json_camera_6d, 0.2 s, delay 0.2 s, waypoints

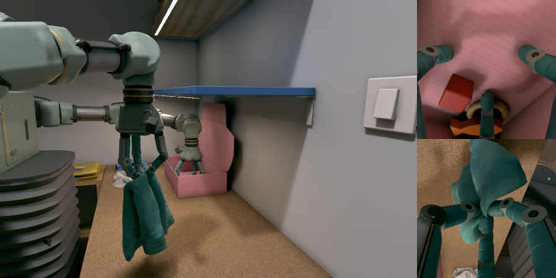R -140 75 547, -1 98 17, -100 -2 3, 3, tips 0 -12 145, 8 4 143, -7 4 143. L -73 175 1132, -1 98 17, 20 -17 96, 79, tips 0 48 147, 42 -25 147, -40 -22 147. Base. Camera 385, 1 -99 -17
{"right": {"position": [-0.140, 0.075, 0.547], "rotation": [-0.034, 0.173, -0.984, -0.999, -0.015, 0.032], "gripper": 0.003, "thumb": [0.000, -0.012, 0.145], "index": [0.008, 0.004, 0.143], "middle": [-0.007, 0.004, 0.143]}, "left": {"position": [-0.073, 0.175, 1.132], "rotation": [-0.979, -0.043, 0.201, 0.205, -0.169, 0.964], "gripper": 0.079, "thumb": [0.000, 0.048, 0.147], "index": [0.042, -0.025, 0.147], "middle": [-0.040, -0.022, 0.147]}, "base": [0.000, 0.000, 0.000]}

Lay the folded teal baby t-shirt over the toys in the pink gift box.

{"right": {"position": [-0.140, 0.075, 0.548], "rotation": [-0.029, 0.174, -0.984, -1.000, -0.014, 0.027], "gripper": 0.011, "thumb": [0.000, 0.007, 0.133], "index": [-0.014, -0.008, 0.126], "middle": [0.014, -0.008, 0.126]}, "left": {"position": [-0.067, 0.183, 1.098], "rotation": [-0.978, -0.046, 0.202, 0.207, -0.169, 0.964], "gripper": 0.083, "thumb": [0.000, 0.048, 0.147], "index": [0.042, -0.026, 0.147], "middle": [-0.043, -0.027, 0.147]}, "base": [0.000, 0.000, 0.000]}
